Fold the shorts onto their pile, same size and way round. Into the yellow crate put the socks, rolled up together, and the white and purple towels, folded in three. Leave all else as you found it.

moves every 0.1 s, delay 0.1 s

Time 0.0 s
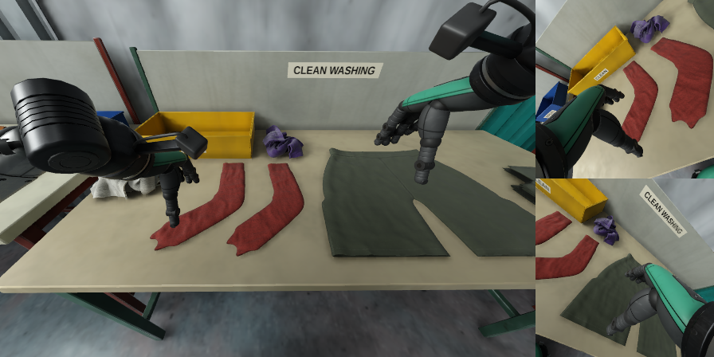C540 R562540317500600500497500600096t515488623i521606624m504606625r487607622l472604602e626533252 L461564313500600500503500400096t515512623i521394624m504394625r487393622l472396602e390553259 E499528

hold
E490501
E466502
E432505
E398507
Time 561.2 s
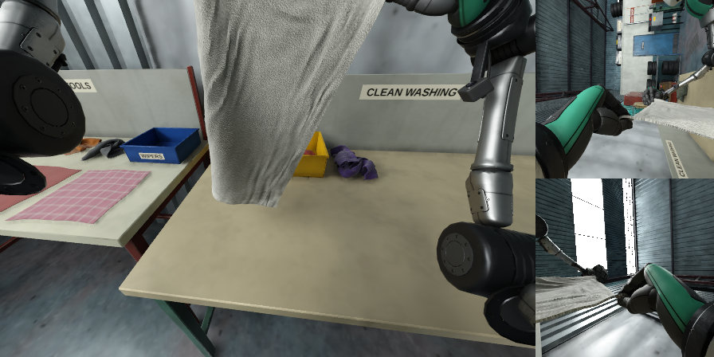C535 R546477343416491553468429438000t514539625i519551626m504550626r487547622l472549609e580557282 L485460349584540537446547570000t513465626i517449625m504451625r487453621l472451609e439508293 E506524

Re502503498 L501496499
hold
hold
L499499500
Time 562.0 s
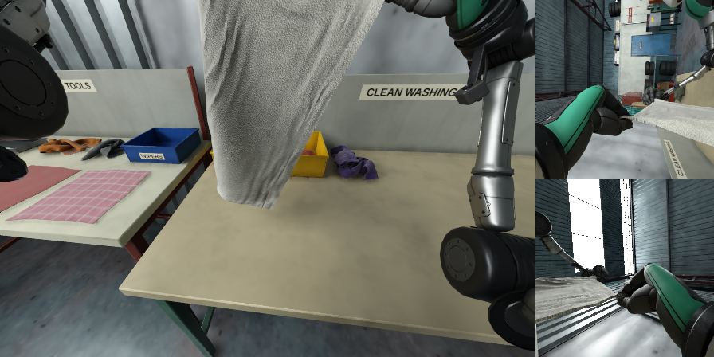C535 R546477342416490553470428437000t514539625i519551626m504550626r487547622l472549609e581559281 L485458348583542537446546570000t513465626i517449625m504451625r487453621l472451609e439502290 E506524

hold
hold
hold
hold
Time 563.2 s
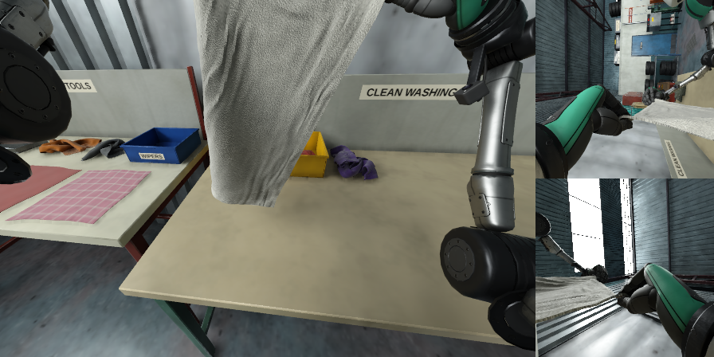C535 R546477342416490553470428437000t514539625i519551626m504550626r487547622l472549609e581559281 L485459348583541537446546570000t513465626i517449625m504451625r487453621l472451609e439503291 E506524

R501500504499500496500 L499509504500500497500
R501500504499500496500 L499511505500500496500
R502501505499500495500 L499512505500500495500
R502501505500500495500 L499513505499500495500
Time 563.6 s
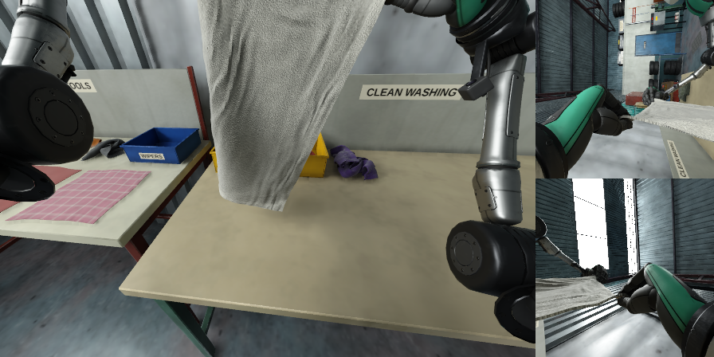C535 R547478344415495553466429438000t514539625i519551626m504550626r487547622l472549609e582556282 L485463350585537537448549570000t513465626i517449625m504451625r487453621l472451609e438510294 E506524

R502500505500501495500 L499513505499500495500
R501501505500500495500 L500513505500500495500
R501500505500500495500 L500513505500500495500
R501501505499500495500 L500513505499500495500
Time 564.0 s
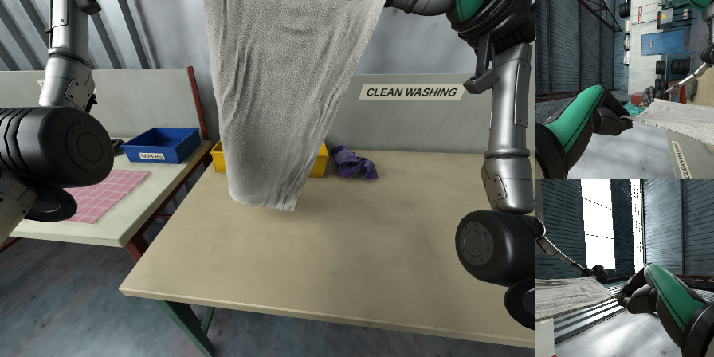C535 R547479347415501553461432438000t514539625i519551626m504550626r487547622l472549609e584551282 L485468353587531537452553570000t513465626i517449625m504451625r487453621l472451609e438520296 E506524

R501500505499501495500 L499513506499500495500
R501501505499500495500 L499513506500500495500
R502500505500500495500 L499513505500500495500
R501501506500500494500 L500513505499500495500
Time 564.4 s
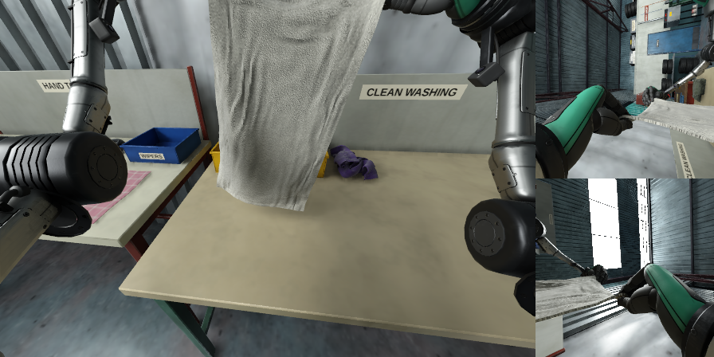C535 R548479349415507553456434439000t514539625i519551626m504550626r487547622l472549609e585547283 L485473355589525537455557569000t513465626i517449625m504451625r487453621l472451609e438528298 E506524

R501501506500500494500 L500512505499500495500
R501501505499500495500 L500511505500501495500
R502500504499501496500 L499510504500501496500
R501500503500501497500 L500508503500500497500
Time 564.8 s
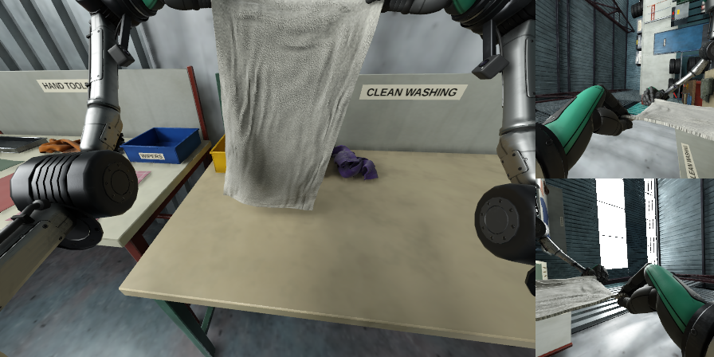C535 R548480351416514553452437439000t514539625i519551626m504550626r487547622l472549609e585541284 L485478357591519537460560569000t513464626i517449625m504451625r487453621l472451609e439535298 E506524

R501499502500500498500 L500505502500500498500
L500503501
L499501500500500499500
R500500499
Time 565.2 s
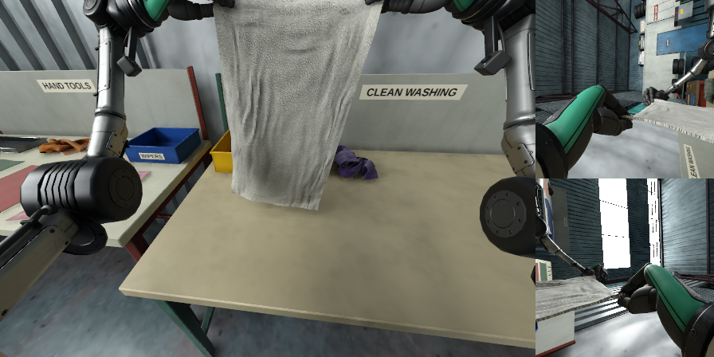C535 R549480352417516553450438440000t514539625i519551626m504550626r487547622l472549609e586538284 L485480358592517536461561569000t513464626i517449625m504451625r487453621l472451609e440538298 E506524

hold
hold
hold
hold
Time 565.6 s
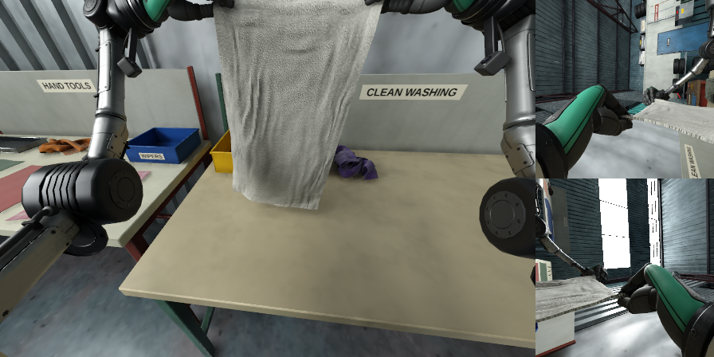C535 R548480352417516553450438440000t514539625i519551626m504550626r487547622l472549609e585539284 L484480358592516537462562569000t513464626i517449625m504451625r487453621l472451609e439538298 E506524

L500499499
hold
hold
L500500499
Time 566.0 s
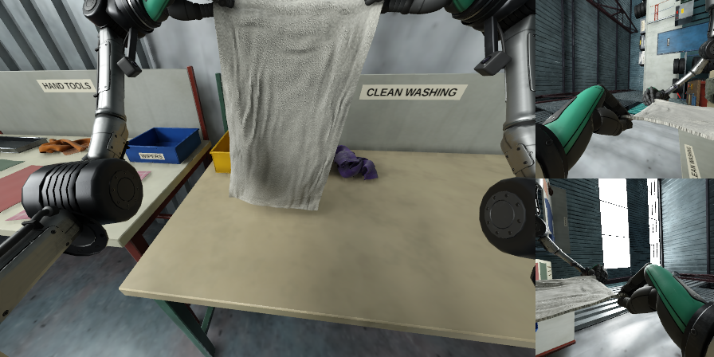C535 R549480352417516553450438440000t514539625i519551626m504550626r487547622l472549609e586539284 L485480358592516537462562569000t513464626i517449625m504451625r487453621l472451609e440538298 E506524

hold
hold
hold
hold
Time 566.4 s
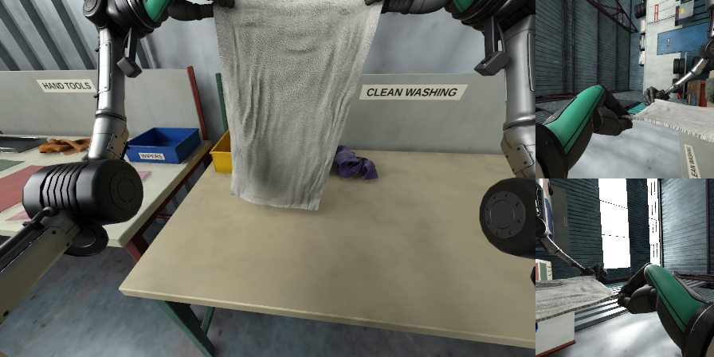C535 R549480352417516553450438440000t514539625i519551626m504550626r487547622l472549609e586539284 L485480358592516537462562569000t513464626i517449625m504451625r487453621l472451609e440538298 E506524

hold
hold
hold
hold
hold
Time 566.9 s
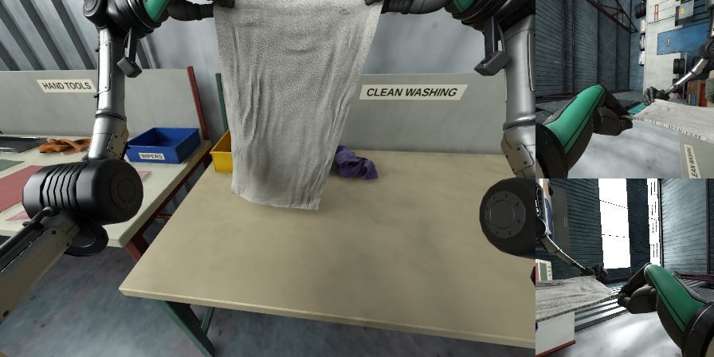C535 R549480352417516553450438440000t514539625i519551626m504550626r487547622l472549609e586539284 L485480358592516537462562569000t513464626i517449625m504451625r487453621l472451609e440538298 E506524

hold
hold
R500503499 L500503499
R499507498 L500507497
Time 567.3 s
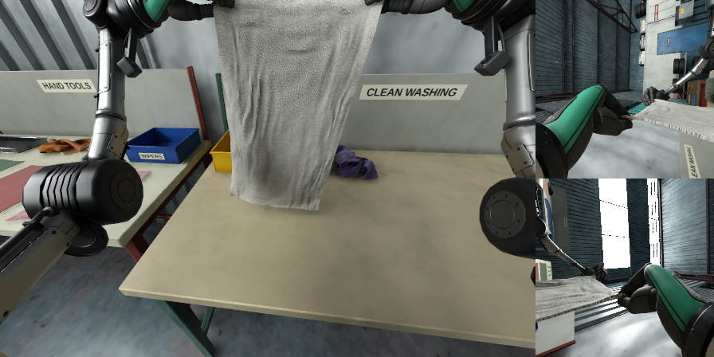C535 R549480352417516553450438440000t514539625i519551626m504550626r487547622l472549609e586539284 L485480358592516537462562569000t513464626i517449625m504451625r487453621l472451609e440538298 E506524

R499512496 L499512495e495516498
R500514493 L499514494
R500514490 L498514491
R499513487 L499513488
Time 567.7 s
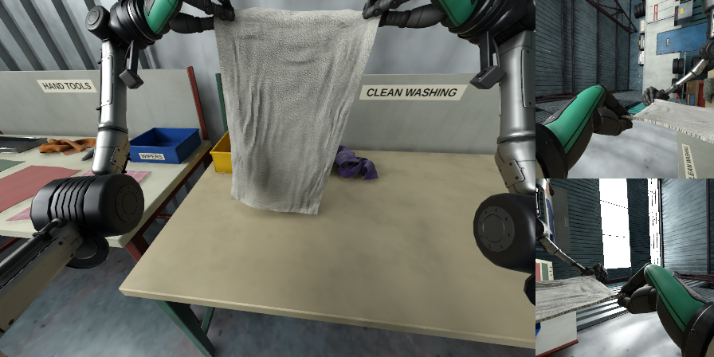C535 R548486350417516553450438440000t514539625i519551626m504550626r487547622l472549609e586544283 L484486356592516537461561569000t513464626i517449625m504451625r487453621l472451609e438544297 E506524

R498511484 L499511484
R498510481 L498510481
R498509479 L497509479
R498509479 L497509478
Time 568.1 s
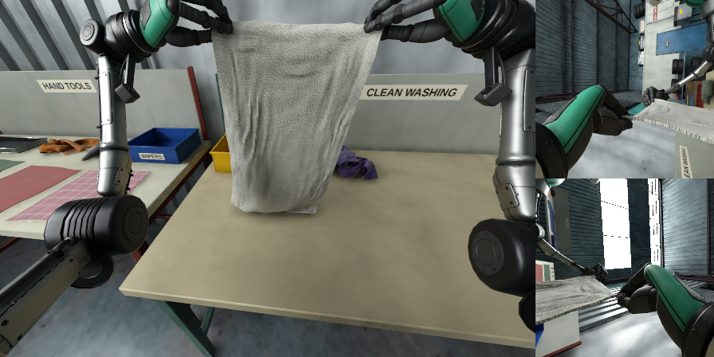C535 R548490344417516553450438440000t514539625i519551626m504550626r487547622l472549609e588553280 L484490350591516537461561569000t513464626i517449625m504451625r487453621l472451609e437553296 E506524

R499509480e507519490 L498509479
R499510481 L498510481499500500500
R498511482499500500500 L498512482
R498512482 L498512483498500500500
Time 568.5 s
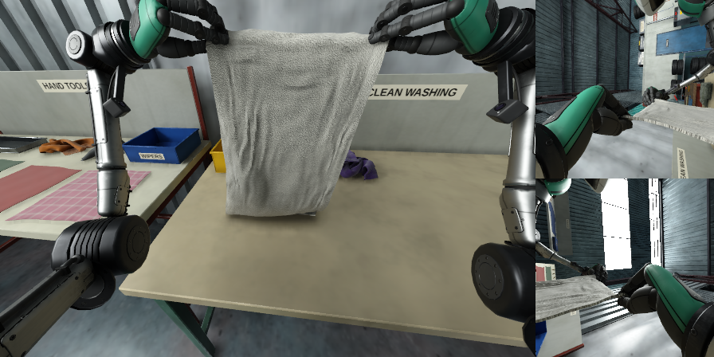C535 R547494336417516553450438440000t514539625i519551626m504550626r487547622l472549609e590562276 L483494342591516537461562568000t513464626i517449625m504451625r487453621l472451609e436562293 E506524

R499513483498499500500 L498513483
R499513483 L498513483498501501500
R499514484498499500500 L498514484
R499514484 L498514484498501500500
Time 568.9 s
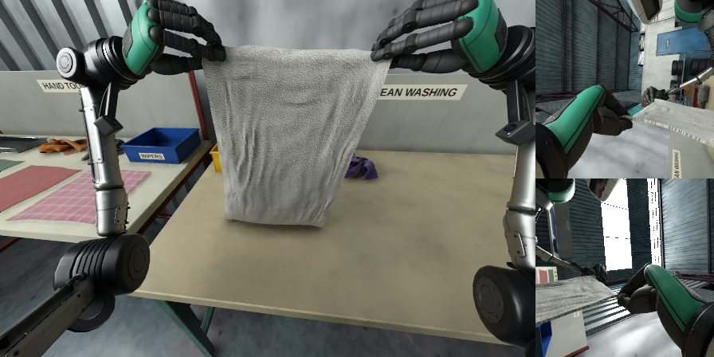C535 R546500329417517552450437441000t514539625i519551626m504550626r487547622l472549609e591569272 L482500335591518537461563567000t513464626i517449625m504451625r487453621l472451609e435570289 E506524

R499515484499500500500 L498515484
R498515484498500500500 L499515484498500500500
R499514485498501500500 L499515485499499501500
R499514485498501499500 L498515485499499502500
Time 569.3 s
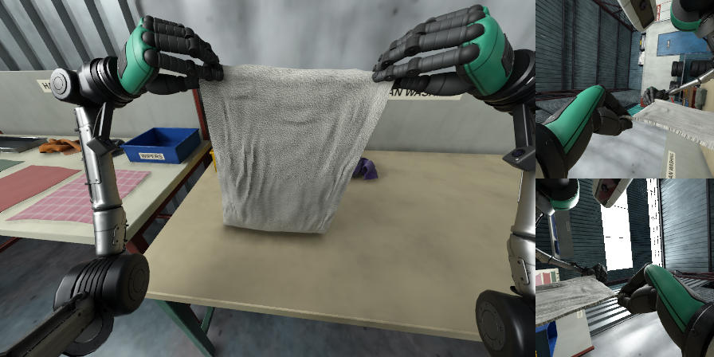C535 R546506322417519552450435443000t514539625i519551626m504550626r487547622l472549609e592576267 L482506328591519536461565565000t513464626i517449625m504451625r487453621l472451609e435577284 E506524

R499515485498502498500 L498515486498499502500
R498516486498502498500 L499515486498498502500
R498516486498502498500 L499515486498498502500
R499515486498501499500 L498515486498498502500
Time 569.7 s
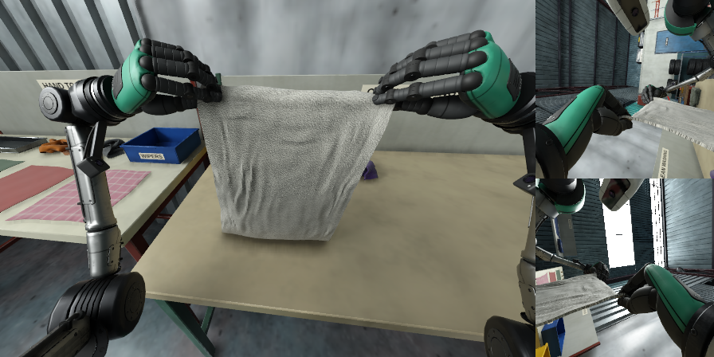C535 R545513317419522554447435446000t514539625i519551626m504550626r487547622l472549609e593583260 L481513323590522538457565563000t513464626i517449625m504451625r487453621l472451609e434584278 E506524

R499515486498501499500e505512482 L498516486498498502500
R499516487498502498500e505511481 L499517487499498502500
R499516488498502498500 L499516488499499502500
R499514489498501498500 L499513489499499502500
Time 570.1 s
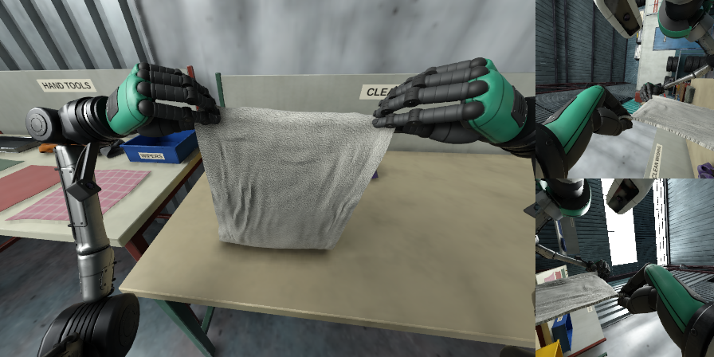C535 R545519312421525556444435449000t514539625i519551626m504550626r487547622l472549609e594588253 L481519317588525540454565560000t513465626i517449625m504451625r487453621l472451609e432590272 E506524

R499511492498501499500 L499511492498499502500
R500508494 L499508495
L499504497
hold
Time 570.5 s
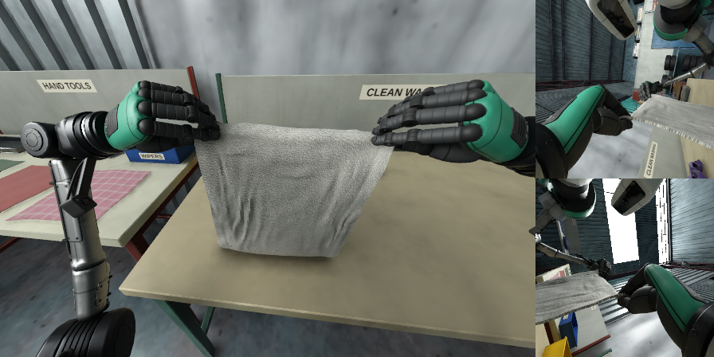C535 R544524308422527556442434451000t514539625i519551626m504550626r487547622l472549609e594591248 L481524314587527541452566558000t513465626i517449625m504451625r487453621l472451609e432593267 E506524

hold
hold
hold
hold
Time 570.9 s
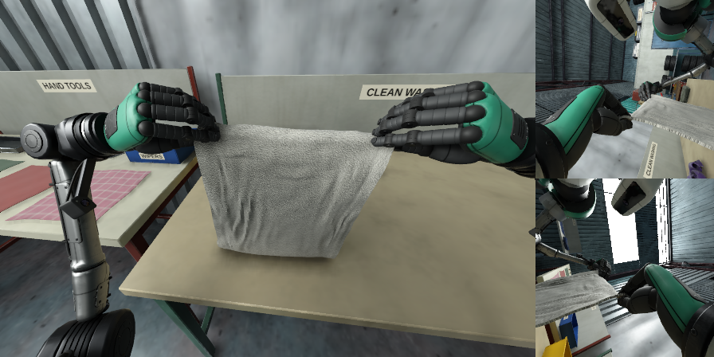C535 R544524308422527556442434451000t514539625i519551626m504550626r487547622l472549609e594591247 L481524314587527541452566559000t513465626i517449625m504451625r487453621l472451609e432593267 E506524

hold
hold
hold
hold
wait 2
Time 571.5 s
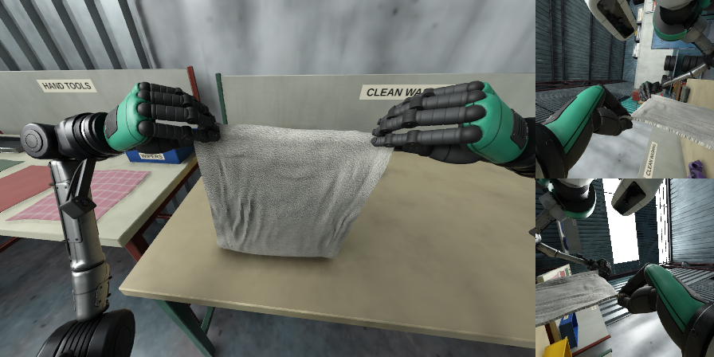C535 R544524308422527556442434451000t514539625i519551626m504550626r487547622l472549609e594591247 L481524314587527541452565559000t513465626i517449625m504451625r487453621l472451609e432593267 E506524

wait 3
R501500504499501499500 L500499504499499501500
R501500509497502498500 L501499509498498502500
R501500514496503497500 L502500514496497504500
R501500518495504496500 L502500518495496505500
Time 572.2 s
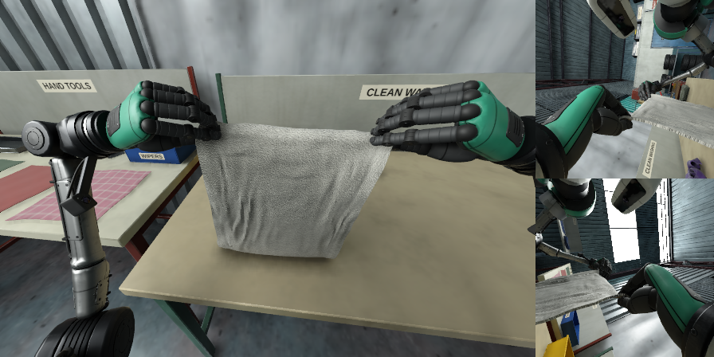C535 R544524310423529556441434453000t514539625i519551626m504550626r487547622l472549609e595590248 L481524316586529541451566557000t513465626i517449625m504451625r487453621l472451609e431593268 E506524

R502501521493504496500 L502501521494496506500
R502501523492505495500 L502502523494495506500
R502503524492505495500 L503503523494495506500
R502503523493505495500 L503503523494495506500
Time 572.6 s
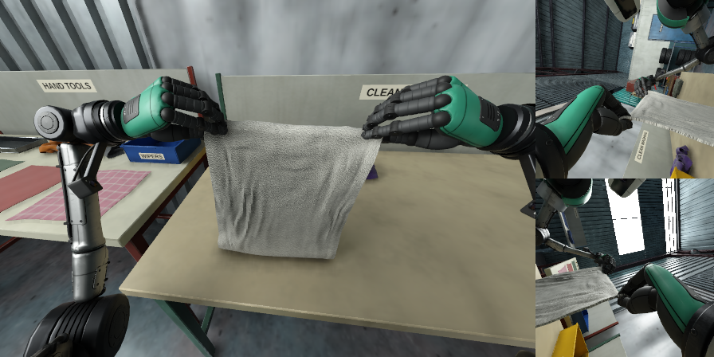C535 R545525319428539557435434462000t514539625i519551626m504550626r487547622l472549609e598586252 L482525324581539543443566549000t513465626i517450625m504451625r487453621l472451609e428588272 E506524

R502504522493505495500 L502504522494495506500
R502505521493505495500 L502505521493495506500
R501506519493505496500 L502506519494495506500
R501507518493505496500 L502506518494495505500
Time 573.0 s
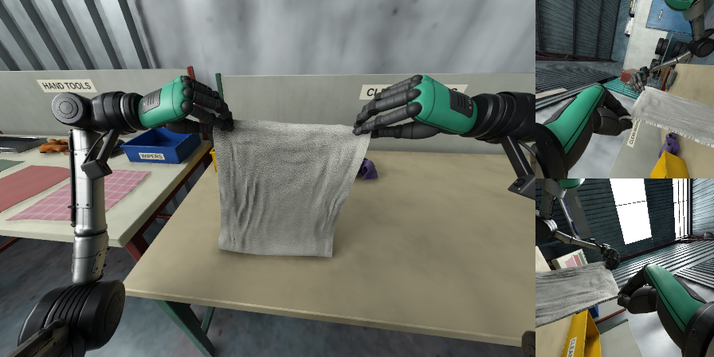C535 R546527328434549557428436473000t514539625i519551626m504550626r487547622l472549609e600580256 L483527334575550544434565539000t513465626i517450625m504451625r487453621l472451609e426583276 E506524

R502508517494505496500 L502508517495495504500
R502511517494505497500 L502510517495495504500
R502514516494504498500 L502514516495496504500
R501516515495504498500 L501516515495496503500
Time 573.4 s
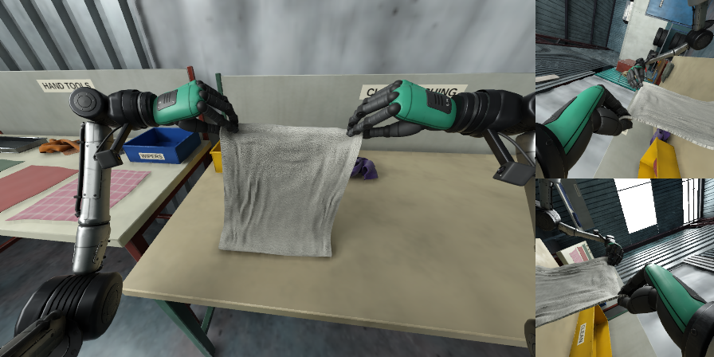C535 R547531335441558556424437484000t514539625i519551626m504550626r487547622l472549609e601577258 L483531341569558544428563530000t513465626i517450625m504450626r487453621l472451609e425581278 E506524

R501517514495504498500 L501518514495496503500
R501518514495504498500 L501519514495495503500
R501520514494504498500 L502520514496495503500
R501521514494505497500 L502521514496496503500
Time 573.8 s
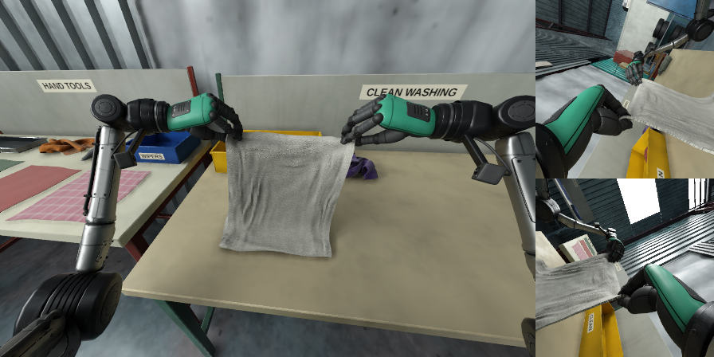C535 R547538341445563554422438493000t514539625i519551626m504550626r487547622l472549609e601577259 L484538347564564543424561521000t513465626i517450625m504450626r487453621l472451609e425581278 E506524

R501522513495505497500 L501521514495496504500
R502521513495504497500 L501521513495496504500
R501520513495504498500 L501520513495496503500
R501520514495504498500 L502520514495496503500
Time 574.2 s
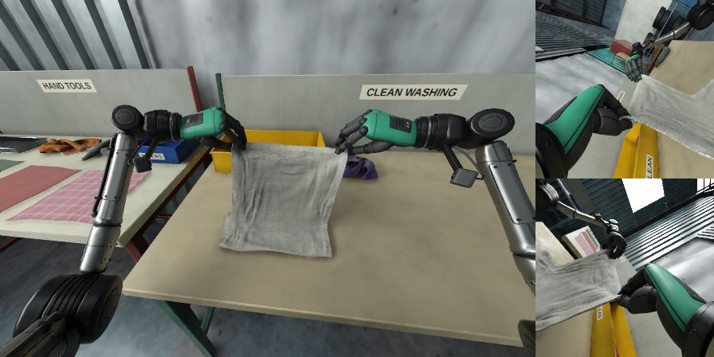C535 R548547347451569552419441502000t514539625i519551626m504550626r487547622l472549609e600577259 L484547353558570542420559513000t513465626i517450625m504450626r487453621l472451609e425581278 E506524

R501519514495504499500 L502519515496496502500
R502519515496504499500 L501518514496496501500
R502518514497504500500 L501518514496496501500
R502518514497504500500 L501518514497496501500
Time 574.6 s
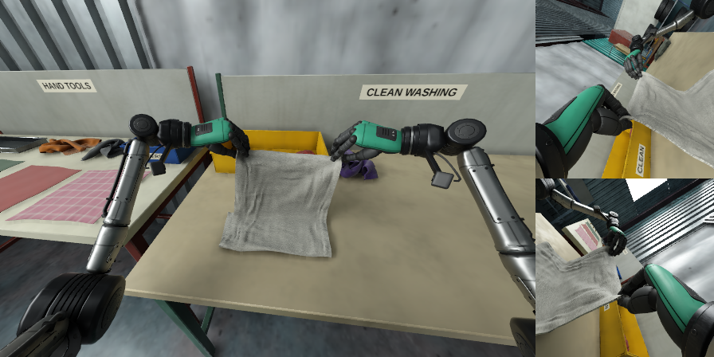C535 R548555353454574550419443510000t514539625i519551626m504550626r487547622l472549609e599577260 L485555359554574540418557505000t513465626i517450625m504450626r487453621l472451609e426581278 E506524

R501518514496504500500 L501518514497496500500
R501518514497503500500 L501519514497496500500
R502518514497503500500 L501519515497496500500
R502519514497504500500 L501518515497497501500
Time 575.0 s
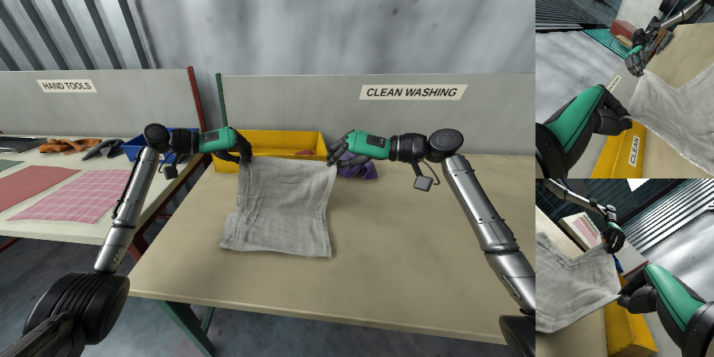C535 R548563359456576548419443517000t514539625i519551626m504550626r487547622l472549609e597578261 L485563364552576539418557498000t512465626i517450625m504450626r487453621l472451609e427582278 E506524

R502519514497504500500 L501518514497497501500
R502519514497504500500 L501518514497496500500
R502518515496504501500 L501518514497496500500
R502518515496504501500 L501518514496496500500
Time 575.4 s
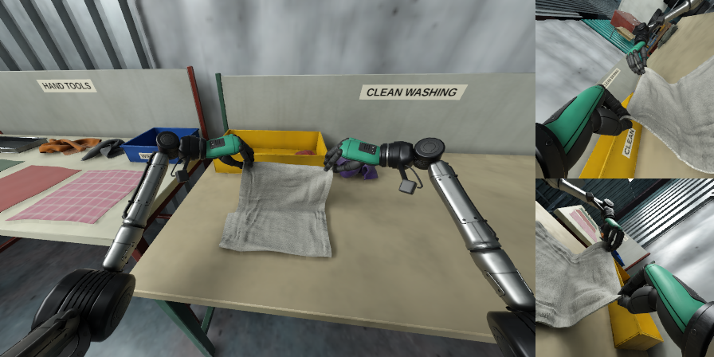C535 R549571364458578547421444523000t514539625i519551626m504550627r487547622l472549609e594578263 L486571370550578538418556492000t512465626i517450625m504450626r487453621l472451609e429582279 E506524

R502519514497503500500 L501518515497496501500
R502519514497503500500 L501519515497496501500
R501519514497504500500 L501519514497497500500
R502518514497504500500 L501518514497497499500
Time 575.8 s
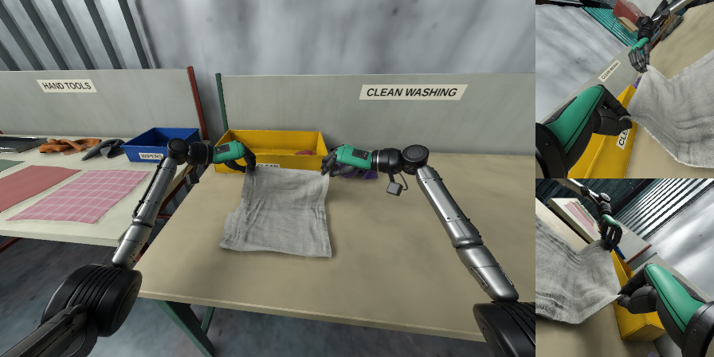C535 R549579370459580544422444529000t514539625i519551626m504550627r487547622l472549609e591578266 L487579376547580536418555485000t512465626i517450625m504450626r487453621l472451609e432581281 E506524

R502518514497504501500 L501518514497496500500
R501518514497503501500 L501518514497496500500
R501520514497504501500 L502519514497496500500
R501519514497504500500 L502518514497496500500
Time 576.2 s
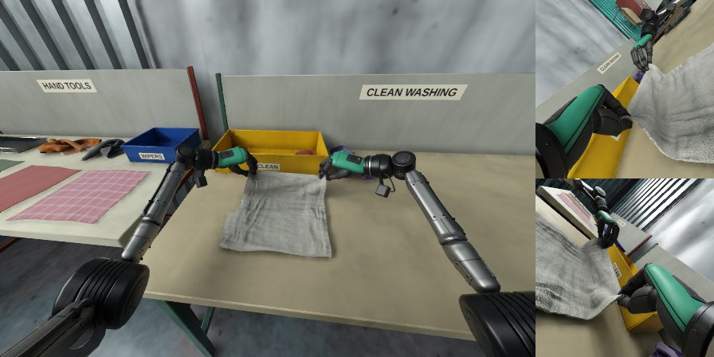C535 R550586376460582542424445536000t514539625i519551626m504550627r487547622l472549609e588577269 L487587382546582534419555479000t512465626i517450625m504449626r487453621l472451609e435579283 E506524

R501518513497503500500 L502517513497497500500
R501515511498503500500 L502515512498497500500
R501511509499503501500 L501512509498498500500
R500509506499502500500 L500508506499498500500
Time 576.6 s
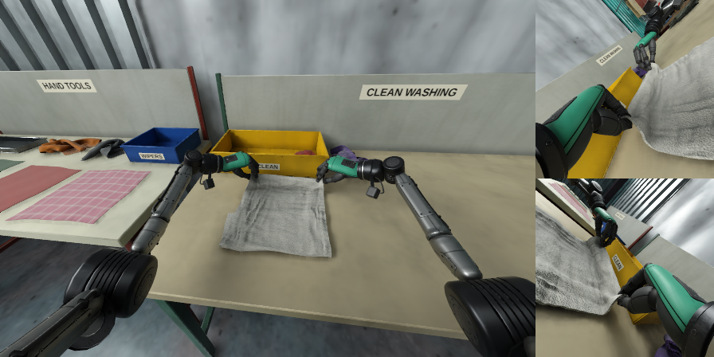C535 R550594381461583541426446541000t514539625i519551626m504550627r487547622l472549609e584574272 L488594387545583533420554473000t512465626i517450625m504450626r487453621l472451609e438576286 E506524

R500504503499501500500 L500504503
hold
hold
hold
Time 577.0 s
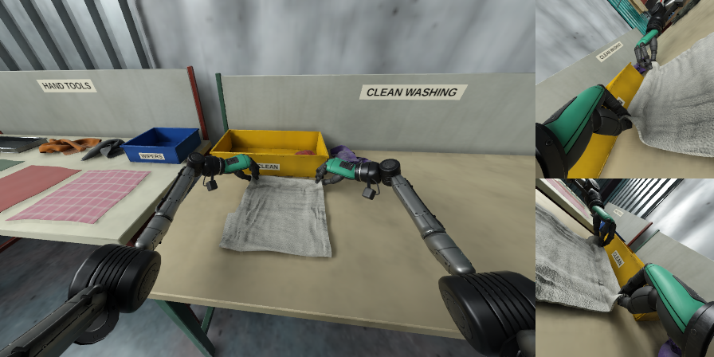C535 R550596383462583540428446543000t514539625i519551626m504550627r487547622l472549609e582573274 L488596389545583533421554471000t512465626i517450625m504450626r487453621l472451609e440575287 E506524

R501496497501500500500 L499496497
R500492494501499499500 L499491495501501500500
R500486491502499499500 L499486491502501500500
R500482488503498499500e512505491 L499482488503502500500
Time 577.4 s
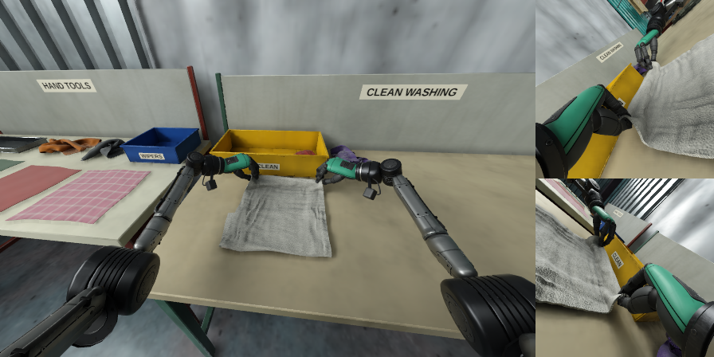C535 R550595382462583541427446542000t514539625i519551626m504550627r487547622l472549609e583574272 L488595388545583533421554472000t512465626i517450625m504450626r487453621l472451609e439576286 E506524

R500479486504498500500e514505489 L498479486504502500500
R500477485504497499500e513505489 L497477485504502500500
R499477484504497499500e511505490 L497476484504503500500
R499477484503497499500 L497477484504503501500
